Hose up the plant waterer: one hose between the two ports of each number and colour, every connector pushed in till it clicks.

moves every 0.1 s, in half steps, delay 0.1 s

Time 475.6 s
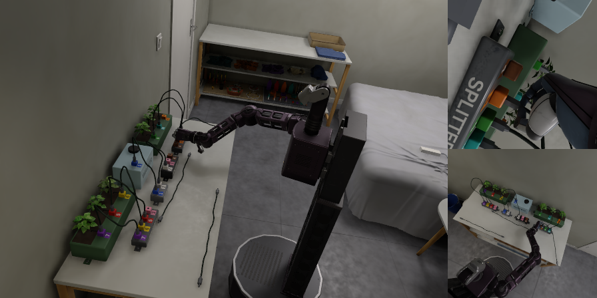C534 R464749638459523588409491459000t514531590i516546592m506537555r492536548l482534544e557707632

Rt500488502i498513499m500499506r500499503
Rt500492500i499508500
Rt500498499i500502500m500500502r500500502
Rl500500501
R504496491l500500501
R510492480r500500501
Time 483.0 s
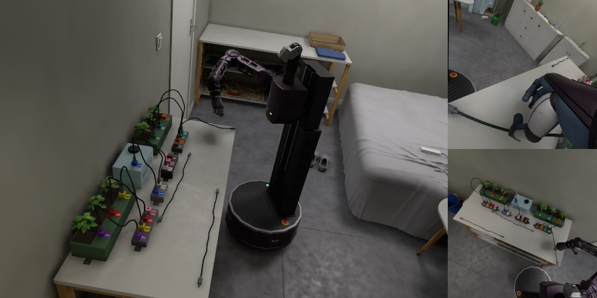C534 R520739682511599503531499405014t514521590i515558591m505537563r492534555l482533550e531679760

hold
hold
hold
hold
hold
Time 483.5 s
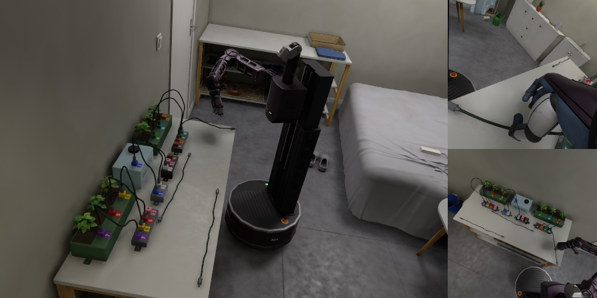C534 R519739683511599503532499405014t514521590i515558591m505537563r492534555l482533550e529679761

R518512505503496493500
R539528511505490487500
R559546521510486480500
R568556529511484478500
R564556529508490486500e503524508
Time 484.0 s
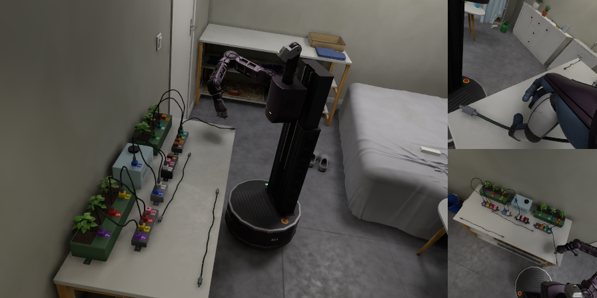C534 R528746686520598508538500408014t514521590i515558591m505537563r492534555l482533550e529682762

R550550526502496494500
R534538522
R522524515
R512512507
hold
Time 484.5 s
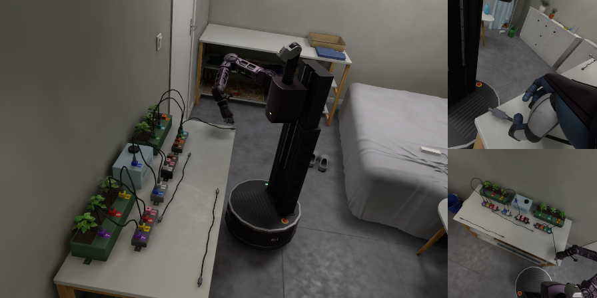C534 R538756692524596511541500409014t514521590i515558591m505537563r492534555l482533550e531687765

hold
hold
R501480498
R501456496
R509434482
R517426468e496458488
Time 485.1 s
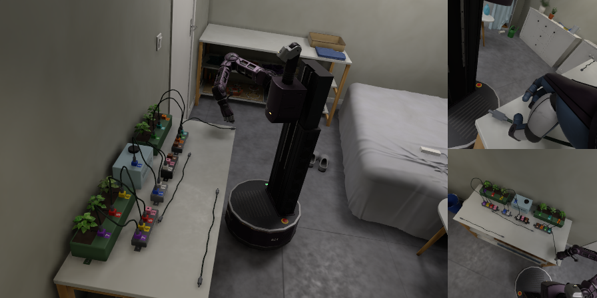C534 R538752692524596511541500409014t514521590i515558591m505537563r492534555l482533550e532686766

R528428451
R531438441
R530448445
R524458456
R519470469
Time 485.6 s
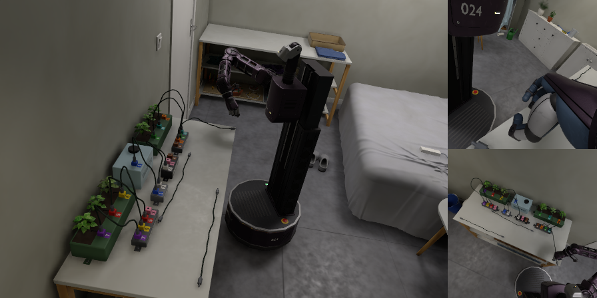C534 R543736681524596511541500409014t514521590i515558591m505537563r492534555l482533550e528676759

R513480477
hold
hold
R501500498
hold
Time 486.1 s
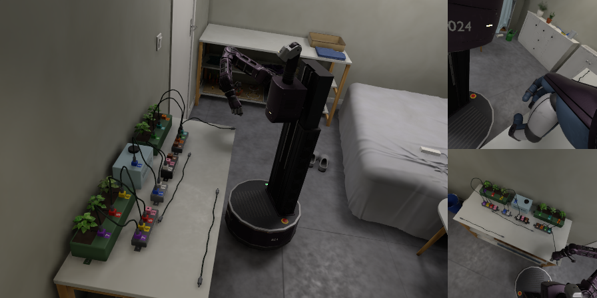C534 R546731676524596511541500409014t514521590i515558591m505537563r492534555l482533550e527673755

hold
R496520511e505504510
R492546527
R485572545
R479588554499498502500
R478598558
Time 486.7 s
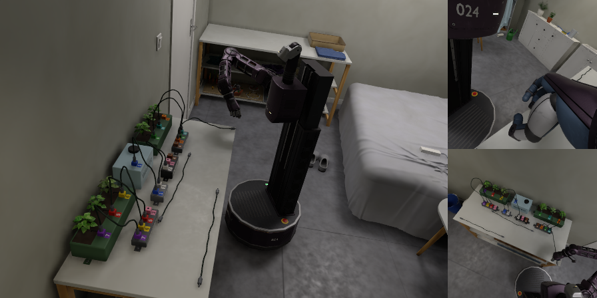C534 R544739681525596510541499409014t514521590i515558591m505537563r492534555l482533550e528677759

R479598554
R487596538501500503500
R495586519
R498564506
R500538500
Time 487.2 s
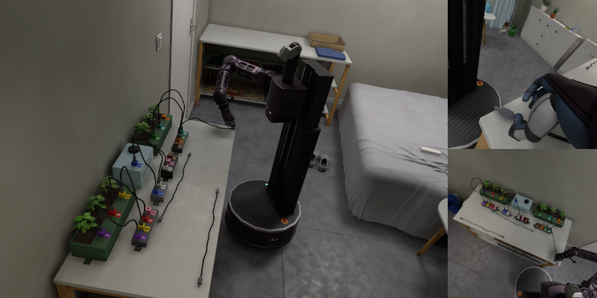C534 R540761692524597510542499409014t514521590i515558591m505537563r492534555l482533550e530692765

R501518498
hold
R501500498
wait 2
Rt500505500i500495500
hold
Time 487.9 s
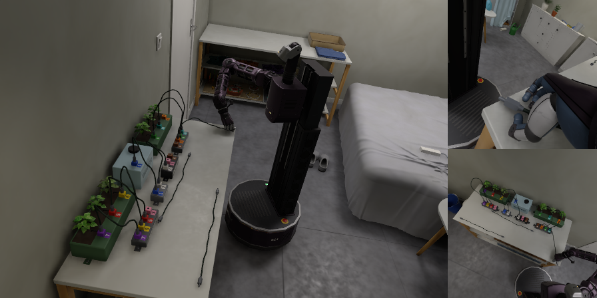C534 R540769693523597511542500409014t514521590i515558591m505537563r492534555l482533550e530695764

hold
Ri500495500
Rt500501500i500495500
Rt500497500i501495500
Rt500496500i501495500
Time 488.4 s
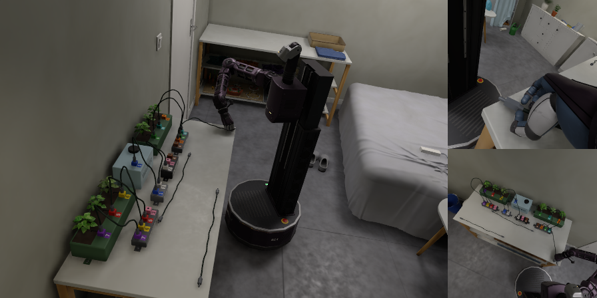C534 R540769693523597511542500409006t514526590i515552592m505537562r492534555l482533550e530695764

Ri501495500
Ri500495500
Ri500495499
Rt500504499i500497498m500500499
Rt500504500i500498499m501500500
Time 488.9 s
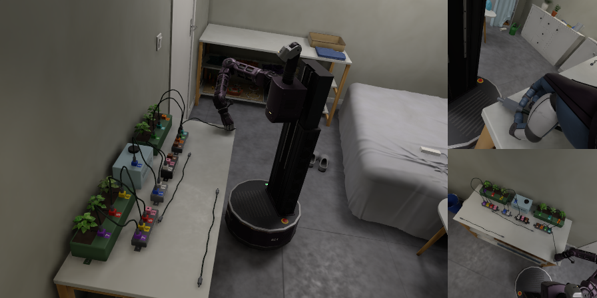C534 R540769693523597511542500409006t514522590i516545592m505537562r492534555l482533550e530695764

Rt500505500i500499500m500500501
Rt500502500i500499500m500500501
Rt501508497i501493496m500500498r500500498l500500498
Rt501510495i502490494
R501490498i502490494m500500497r500500497l501500498
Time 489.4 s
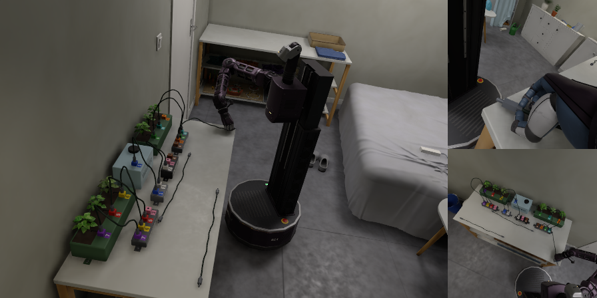C534 R540769693523597511542500409001t514526590i516543591m505536562r492534555l482533550e530695764

R499472497t501510496i502490494m500500497l501501498
R491456496498502506500t501511496i502490494r500500498
R479448494494504515500t501511495m500500497r500500498l500500498
R462444492491506524500t501512495i502489493r500500498l500500498
R450442489488508532500t501512494m500500497r500500498
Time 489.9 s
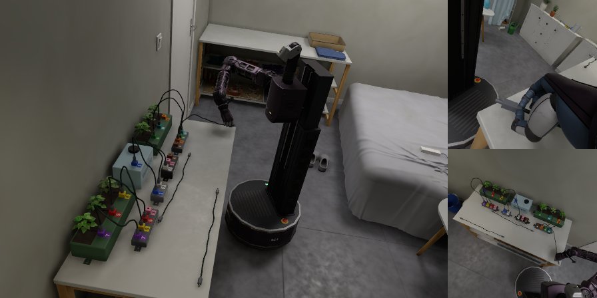C534 R537761692519598508541500409000t515527590i516542591m506537558r492534552l483534547e531691767

R440446488486510535500t501513494i502488492r500500498l500500498
R436452488486510535500m500500498r500500498
R429456490486510537500i502488491m500500498r500501498l500501498e518482515
R427460489487510538500t501514493i502487491e513482511
R427460489487512538500m500501498e510484508
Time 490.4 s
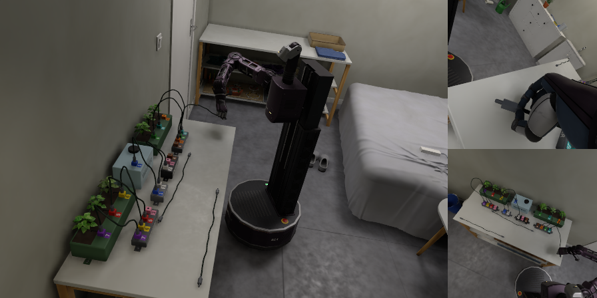C534 R521748689490599497533500406000t515528590i517542591m506537554r492534549l482534544e536686772

R427460489490512537500r499501499l500501499
R429462490490510537500t502515492i503486490
R427462489489510539500
R427464489491510539500r500501499
R428464487491510539500t502516492i504485489
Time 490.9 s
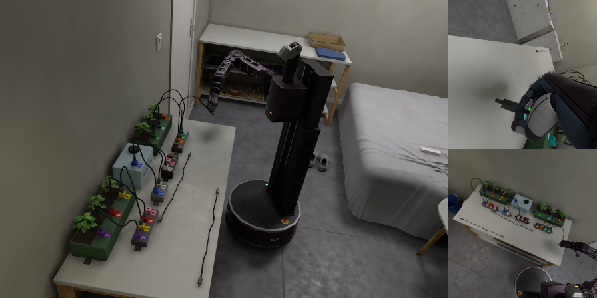C534 R501738687458590490524500403000t515528590i516542591m506538553r491535547l482535542e538683772

R427468484494510538500t502518490i504484487
R427472484494510538500r500501500
R425476484494510538500
R423480483493510540500
R422484480495510541500
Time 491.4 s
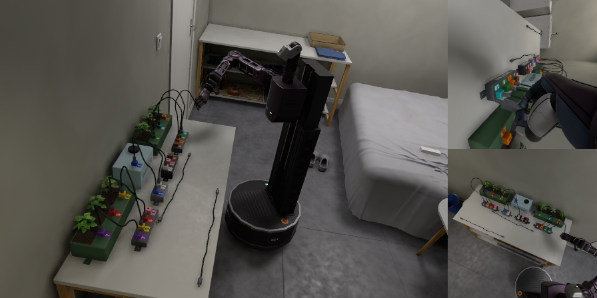C534 R481730684430570490515500401000t515528590i516542591m506538553r492536547l482535542e534684769

R421490478495512541500
R423492477497512540500
R421494478497512540500
R419500477499510536500
R412514477498506527500
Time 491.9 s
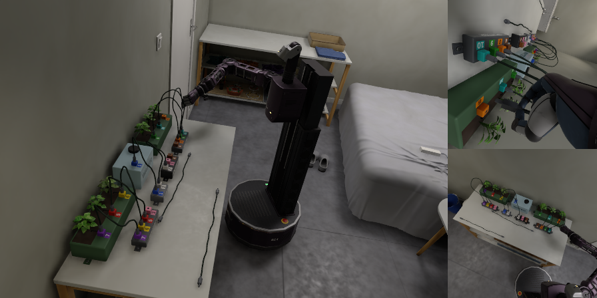C534 R460726679410542495506500400000t515528590i516542591m506538553r492536547l482535542e528696762

R419522477499504519500
R434526481
R454524486
R469516490
R485508494
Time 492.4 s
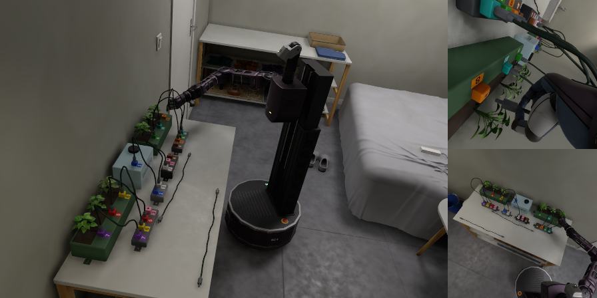C534 R442730674405530498502500400000t515528590i516542591m506538553r492536547l482535542e522705750

hold
R501500498
hold
hold
R499500497494500493500
R494502498487500489500
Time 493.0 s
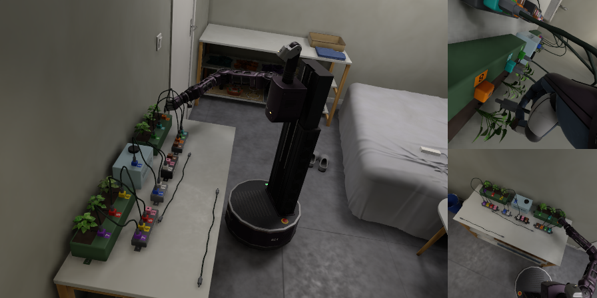C534 R439732673405530498502500400000t515528590i516542591m506538553r492536547l482535542e521706748

R492504499486500486500
R494504500489500489500
R496502499491500490500
R501504498494500493500
R501502498
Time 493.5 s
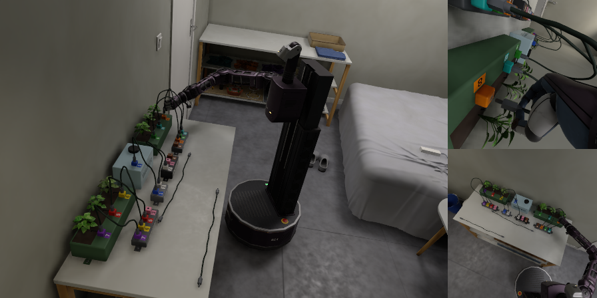C534 R437734673408539494502489401000t515528590i516542591m506538553r492536547l482535542e520705747

hold
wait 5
R504498500
hold
R503498499
hold
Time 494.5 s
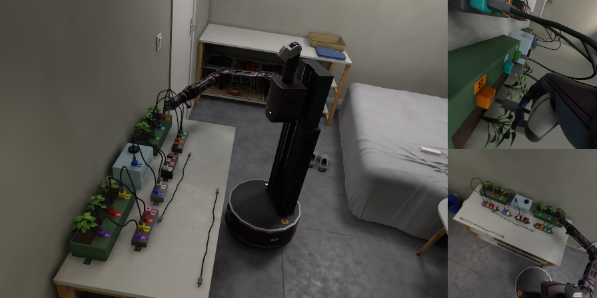C534 R437734673408539494502489401000t515528590i516542591m506538553r492536547l482535542e521705747

hold
R501500498
R501502498499500497500
R501504498
R503506499
R503510497
R503510499
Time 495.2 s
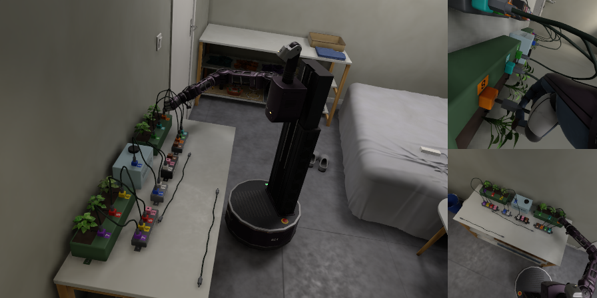C534 R437735673409541494502488401000t515528590i516542591m506538553r492536547l482535542e520705747

R503512499
R503516499
hold
hold
hold
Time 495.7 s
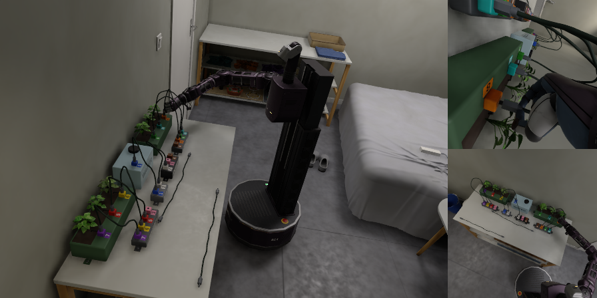C534 R437737673409540494502488401000t514528590i516542591m506538553r492536547l482535542e521707746

R500512500
R499518502
R499522502
R497524501
R497526503
R497530503
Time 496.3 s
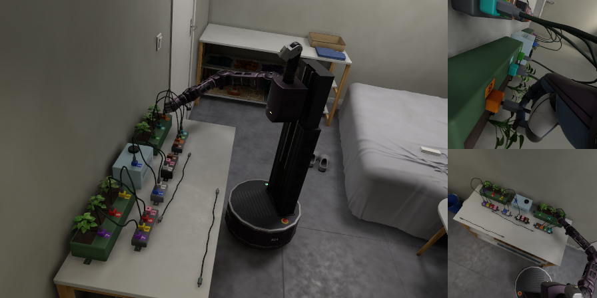C534 R437738673408540493502488401000t513528590i516542591m506538553r492536547l482535542e521708746

R499530504
R497526501
hold
R500526500503500499500
hold
hold
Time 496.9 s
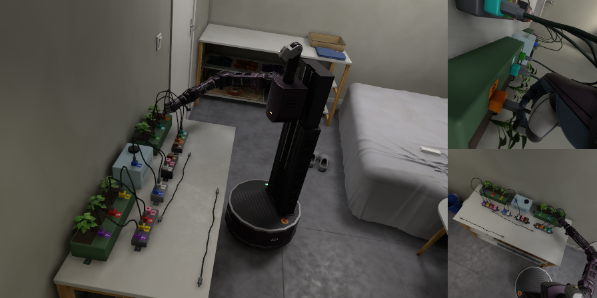C534 R437739673408539493502488401000t513528590i516542591m506538553r492536547l482535542e521709746

R500514500
R501504498
R501498498
R501494498
R501494498
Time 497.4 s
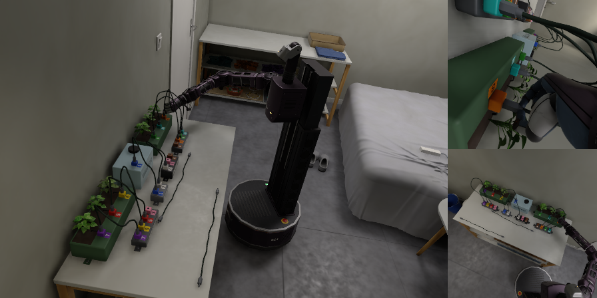C534 R437739673409540493502488401000t513528590i516542591m506538553r492536547l482535542e521708746

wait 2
Rt503515492i503486489m500500501r500500501l500500501
Rt502507497i501497496m500499504l501498502
Rt501497501i499511500m500499508r500498504l501497505
Rt501493501i498515501m500500507r500498507l501498506
Rt500492501i498516501m500500505
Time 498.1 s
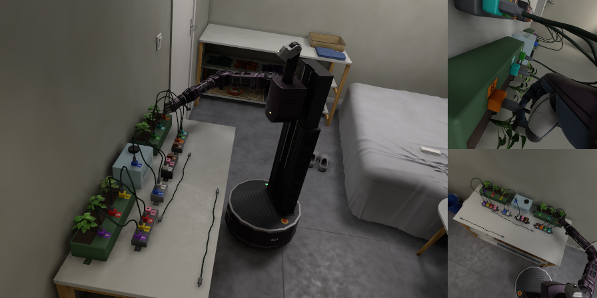C534 R437738673409540494502488401000t514528590i516543591m506537555r492536548l482534544e521708746

Ri498509500m500500503
Rt499498500i499503500r500500502l500500501
Rl500500501
R509496499i500499500
R522492500
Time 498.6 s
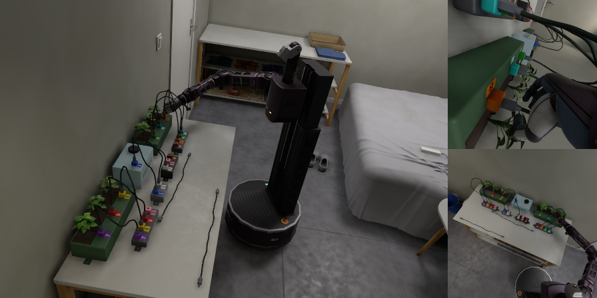C534 R437738673409540494502489401014t514521591i514559592m506536562r492534555l482533550e521708746

R538484502
R552476503e515488538
R569466505
R586458512
R599462521
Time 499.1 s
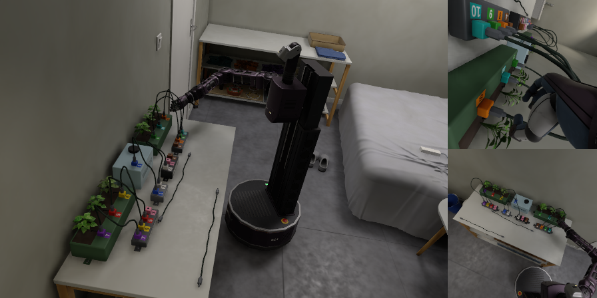C534 R447734674409540494502489401014t514521591i514558591m506536562r492534555l482533550e524706754

R607478533
R608494542
R607502544
R598504534500504496500
R580504514501514492500
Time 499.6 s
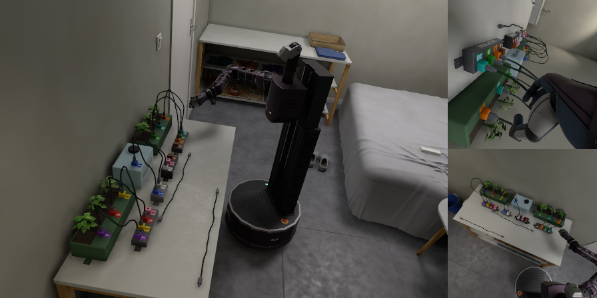C534 R476729684409540494502488401014t514521591i514558591m506536562r492534555l482533550e536705770

R552502492503524486500
R524502471503530482500e455500455
R506500464501530481500e446500440
R500500468501524485500
R499500480501516492500
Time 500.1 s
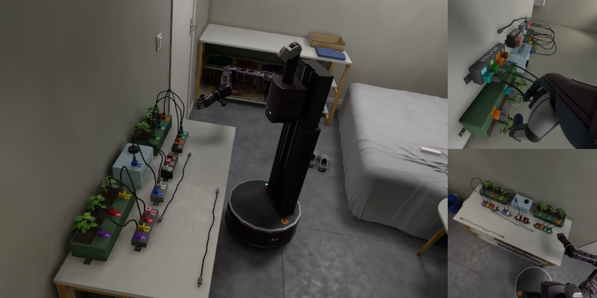C534 R485730680415552513479491403014t514521591i514558591m506536562r492534555l482533550e532706765

R501498492500508496500
hold
hold
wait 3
R501500498
R499502497
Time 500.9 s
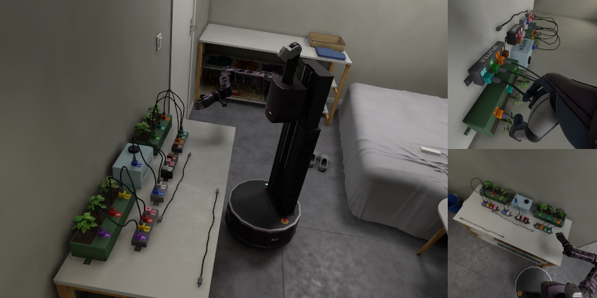C534 R485730679418554517474491404014t514521591i514558591m506536562r492534555l482533550e528706761

hold
hold
hold
B500502499
B499506497
B498513493
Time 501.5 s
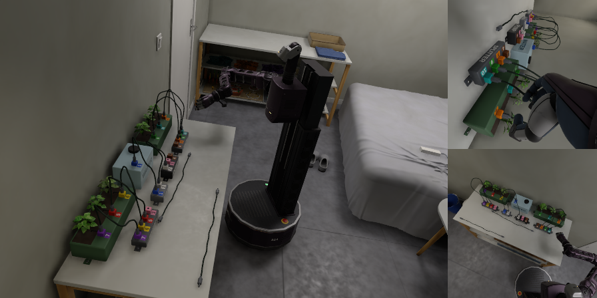C534 R484730679418554517474491404014t514521591i514558591m506536562r492534555l482533550e528707761

B497521489
B496529486
B495536483
R503498497 B494541479
B494547476
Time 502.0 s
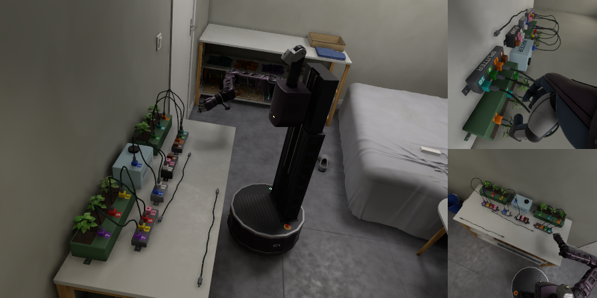C534 R489730673419554521470491405014t514521591i514558591m506536562r492534555l482533550e536707753

B494553473
B493558471
B492563468
B492566466
B492570464
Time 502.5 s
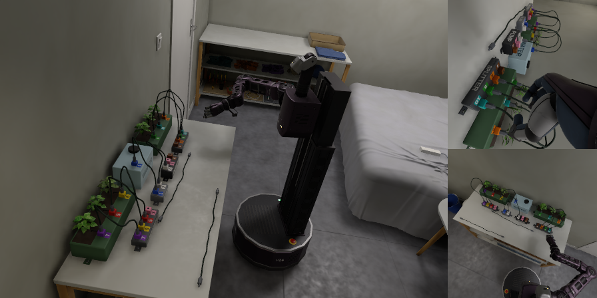C534 R499730658421554530460491409014t514521591i514558591m506536562r492534555l482533550e553707734

B492572464
B491575463
B491574463
B491574462
B492575462
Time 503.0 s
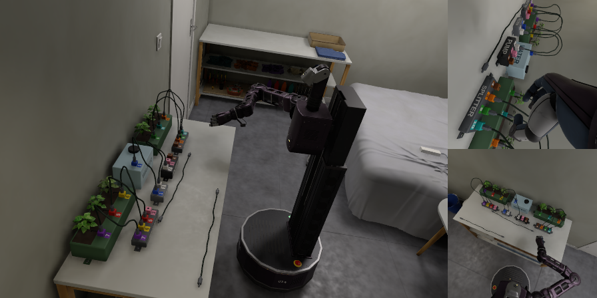C534 R509730637426554540448491415014t514521591i514558591m506536562r492534555l482533550e573707706

B492574463
B492571464
B491569465
B492565467
B492561469
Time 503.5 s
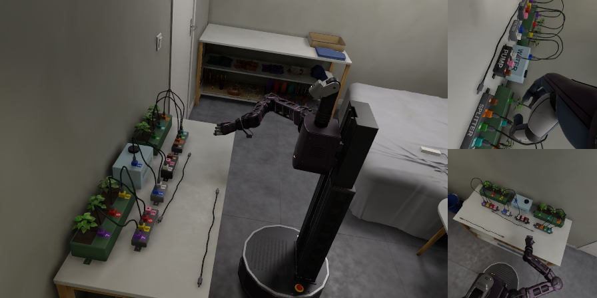C534 R517730617432554549437491423014t514521591i514558591m506536562r492534555l482533550e589707676

B493557471
B494552473
B495546477
B495539480
B495533484
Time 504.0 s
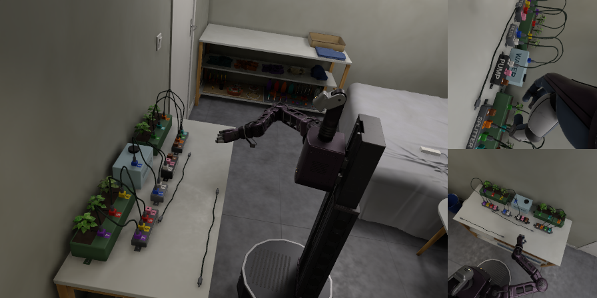C534 R520730601437554556430491429014t514521591i514558591m506536562r492534555l482533550e598707652

B496526487
B497519490
B498511494
hold
hold
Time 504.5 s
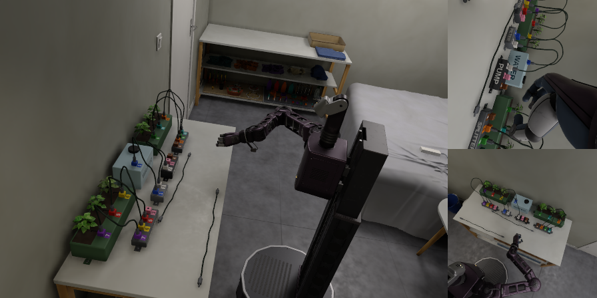C534 R521730594439554558427491432014t514521591i514558591m506536562r492534555l482533550e602707641

R497500501
R488504504497506497500
R473508509496514494500
R459514518491524490500
R448518525490530487500
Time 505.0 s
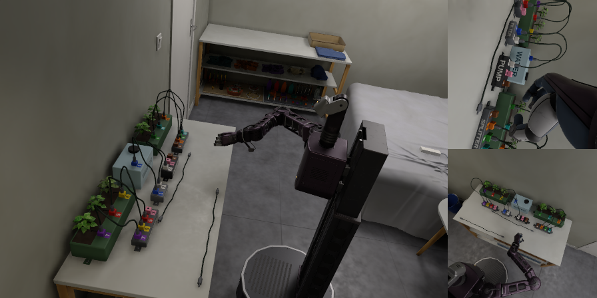C534 R518731597444557560423492437014t514521591i514558591m506536562r492534555l482533550e599707640

R442520527488532487500
R442520527485532488500
R444520528485532490500
R444518528485532490500
R444518530484532492500e455498466
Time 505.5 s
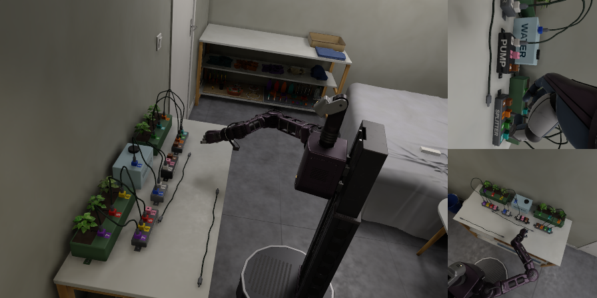C534 R504737604470570564408495462014t514521591i514558591m506536562r492534555l482533550e588709633

R444518528486532492500
R444520528485532494500
R444520528483532494500
R444520528482532495500
R444522528484532498500
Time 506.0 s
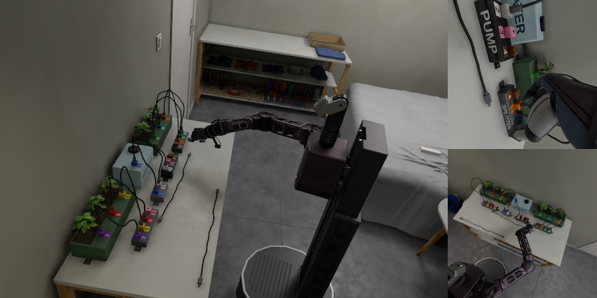C534 R490743612493581559401499490014t514521591i514558591m506536562r492534555l482533550e576709623

R446528522485530499500
R451536515487526499500
R474544496491516501500
R500546478
R514536475
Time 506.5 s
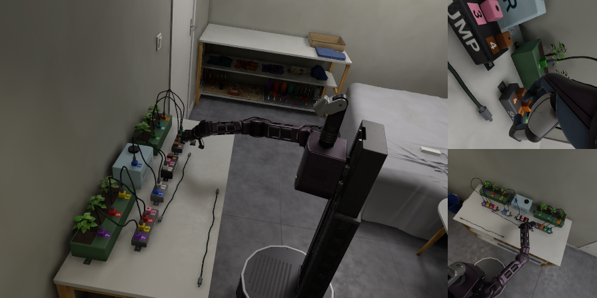C534 R480752615506587549401500511014t514521591i514558591m506536562r492534555l482533550e566710608

R514522480
R507512488
R503504493
hold
hold
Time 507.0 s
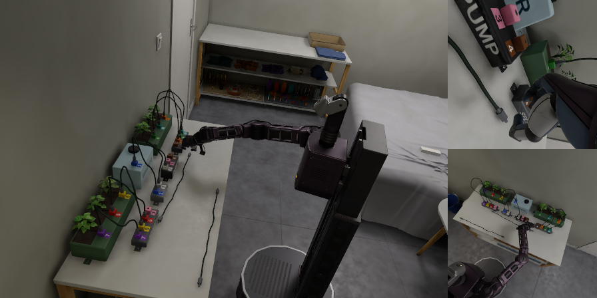C534 R482757612505587549401500511014t514521591i514558591m506536562r492534555l482533550e567714608

hold
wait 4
R504518501
R503538503501500498500
R503552503
R502550501
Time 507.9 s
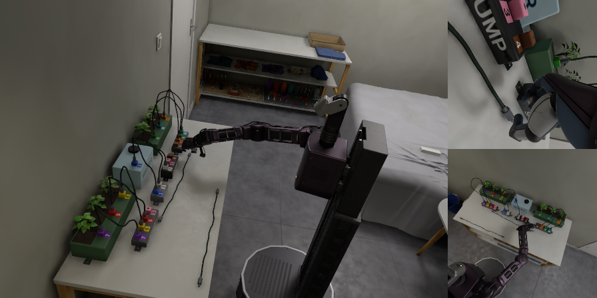C534 R482762612506587550401500511014t514521591i514558591m506536562r492534555l482533550e567716608

R503540499
R501524498
R501512498
hold
hold
